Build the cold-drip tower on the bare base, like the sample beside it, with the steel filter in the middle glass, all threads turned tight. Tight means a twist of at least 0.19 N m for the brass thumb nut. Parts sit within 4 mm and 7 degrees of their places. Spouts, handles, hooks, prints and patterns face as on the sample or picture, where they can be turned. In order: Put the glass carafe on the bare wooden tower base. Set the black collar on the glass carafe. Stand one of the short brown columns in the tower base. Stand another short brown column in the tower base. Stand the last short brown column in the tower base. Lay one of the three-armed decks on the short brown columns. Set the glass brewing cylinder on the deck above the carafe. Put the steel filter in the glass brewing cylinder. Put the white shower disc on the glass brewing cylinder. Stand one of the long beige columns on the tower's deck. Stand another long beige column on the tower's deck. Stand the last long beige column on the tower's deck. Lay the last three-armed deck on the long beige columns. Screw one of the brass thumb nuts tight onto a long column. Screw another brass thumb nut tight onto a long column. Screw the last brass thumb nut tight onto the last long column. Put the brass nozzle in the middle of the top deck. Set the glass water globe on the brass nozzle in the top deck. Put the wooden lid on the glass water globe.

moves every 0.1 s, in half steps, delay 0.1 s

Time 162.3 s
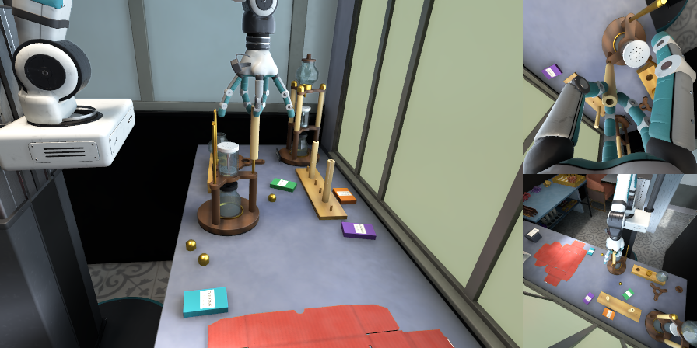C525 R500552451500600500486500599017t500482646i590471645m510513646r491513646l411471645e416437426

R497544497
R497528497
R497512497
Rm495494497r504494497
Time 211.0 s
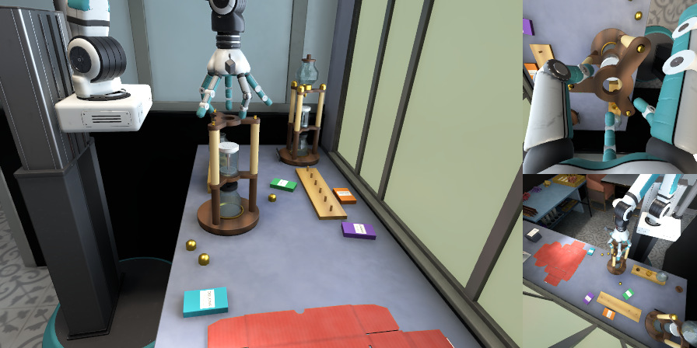C525 R482548451501600500431501572085t500449646i612463630m530542646r471540647l390464632e397435477

R499482499l497499497
R499484499
hold
hold
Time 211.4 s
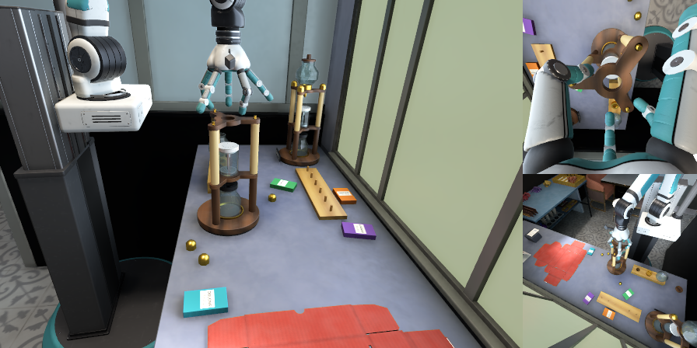C525 R482546451501600500431501572085t500449646i612463630m530542646r471540647l387463629e396435477

hold
Rt500498501i499500501m501501501r499502501l501501501
Rt500488503i493502506m507509503r493510502l507503506
Rt500477503i483505512m515520503r485521502l517506512
Rt500467500i477508515m520527500r480528500l523507515
Ri479507511m517523497r483524497l521506512
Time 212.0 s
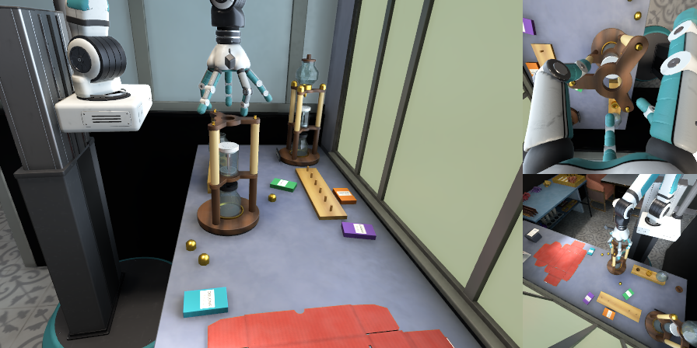C525 R482546451501600500431501572117t500433650i602466638m539554650r461554649l397467637e396435477

Rt500484498i487504507r489514497l513504507
Rt500491498i494502503
hold
Rt500498499m501501500
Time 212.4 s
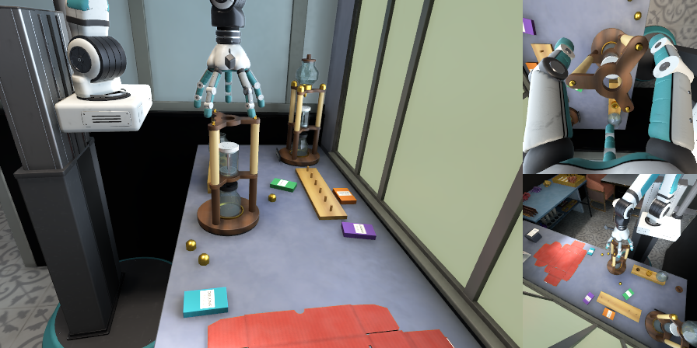C525 R482546451501600500431501572158t500410647i586472646m552572647r447572647l414472646e396435477

R500492500t500509500i496501500m498497500r503497500l504501500
R503476500t500513500i493502500m495494500r505494500l507502500
R514466509t500511500i491503500m494491500r506492500l510503500
R526464523t500508500i490503500m494491500r506492500l510503500
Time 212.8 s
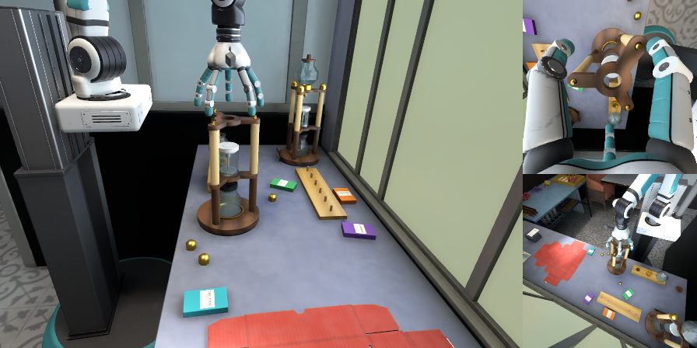C525 R483542451501600500431501572150t500419647i580474647m549568647r451568647l419474647e395435478

R547474541500498500500t500506500i490503500m494491500r506491500l510503500
R569488556501496501500t500505500i490504500m493491500r506491500l510503500
R587502567501496501500t500504500i490504500m493491500r507491500l511504500
R594510574500496500500t500505500i490504500m493491500r507491500l511504500
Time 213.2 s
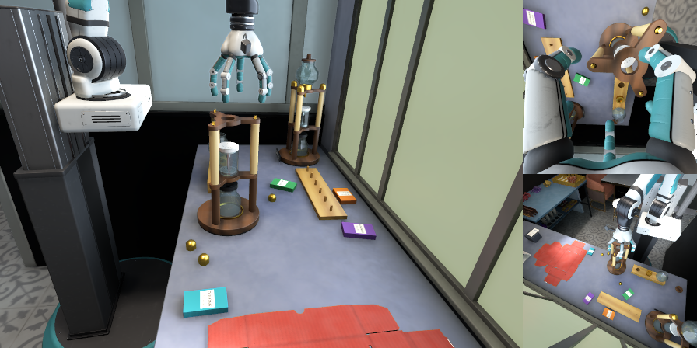C525 R492538459501600500430501571130t500426647i570477647m543559647r457559647l430477647e400435477

R588524571500494500500t500506500i490503500m493491500r507491500l511504500
R575546562501494499500t500507500i490503500m493490500r507491500l511504500
R556574544501496499500t500508500i489503500m493490500r507491500l511504500
R535600527501498499500t500508500i489503500m493490500r507490500l511504500
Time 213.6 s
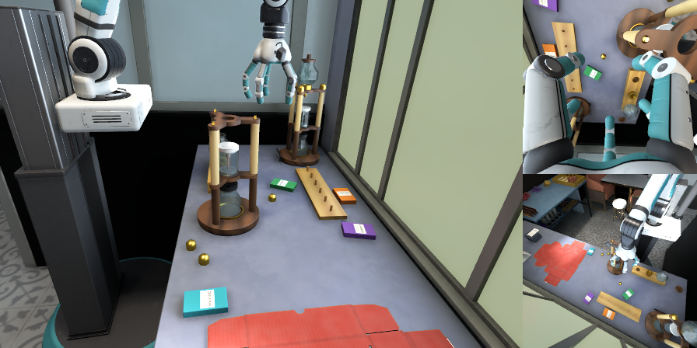C525 R513546475500600500427500568105t500434647i557482647m533546647r466547647l444482647e422442479

R518618514501498499500t500509500i489503500m493490500r507490500l511503500
R504628504t500509500i489504500m493490500r507490500l512503500
R499630499t500509500i489504500m493490500r507490500l512504500
R497630497t500510500i488504500m493490500r507490500l512504500
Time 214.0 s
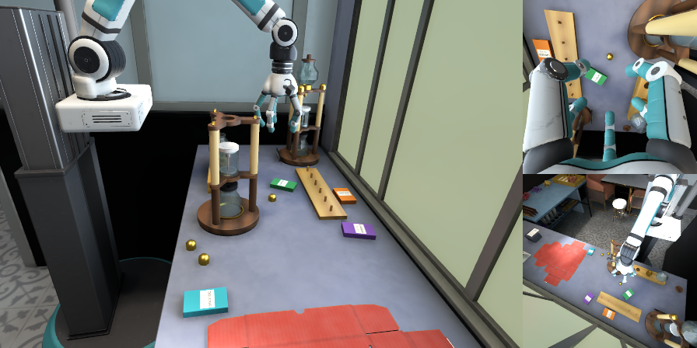C525 R517571478499600500426500568079t500445647i544485647m525535647r474536647l457486647e436450479

R496630498t500510500i488504500m493490500r507490500l511504500
R496628498t500511500i488504500m496494500r507490500l511504500
R496616498t500511500i494502500m497495500r503495500l506502500
R499598499t500512500i494502500m497497500r503496500l505502500
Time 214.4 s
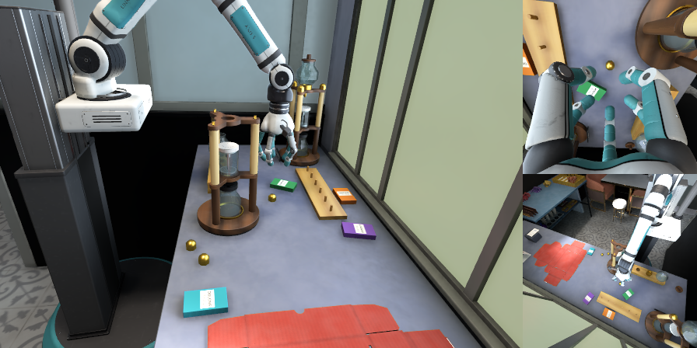C525 R517596478499600500426499568056t500456647i533489647m519526647r481526647l469490647e447459479

R499576499t500512500
R497552500t500507500
R499528499t500506499
R499510499i499500499
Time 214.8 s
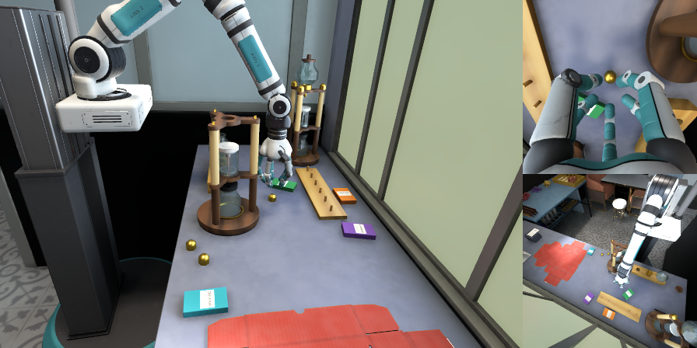C525 R517614478500600500426500568041t500470647i527491647m516523647r483523647l473492647e457469479

hold
hold
hold
R497508500
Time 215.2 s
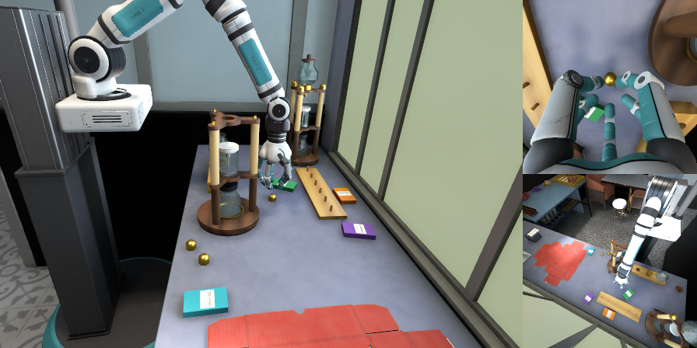C525 R517615478500600500426500568039t500472646i526491646m516523647r484522647l473492647e457469479

R497518500
R497530500
R497536500
R497540500500498500500
